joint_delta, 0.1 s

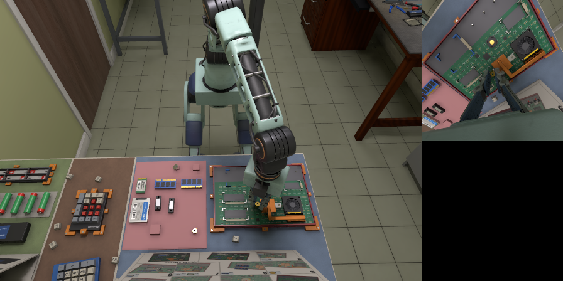R joints 4 36 20 80 -13 66 -137, 588 85 901, 0 0 -100, 43 90 0, 13. Torso joints 246. Base. Camera 922 -45 1648, -60 0 -80, 2 100 -2

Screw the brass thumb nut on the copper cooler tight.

R465493446499535498734494 B500500500
